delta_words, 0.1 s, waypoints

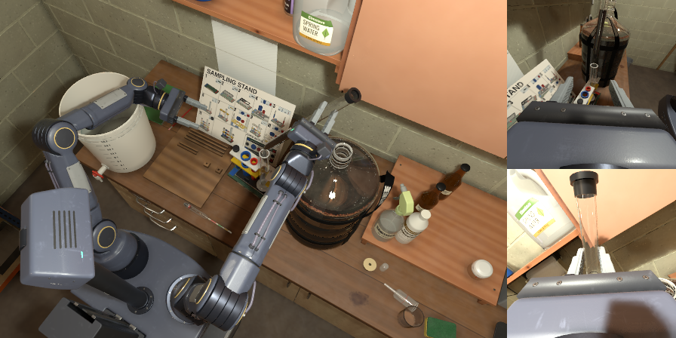R 174 803 590, 49 -8 87, 78 48 -40, 27. L -208 1054 756, 91 29 -28, -29 1 -96, 69. Base. Camera 1448, -2 89 46, 100 2 0

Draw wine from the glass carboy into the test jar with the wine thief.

R down 12 away 1 tipaway 0 close 27 L left 1 tipaway 0 B500500500
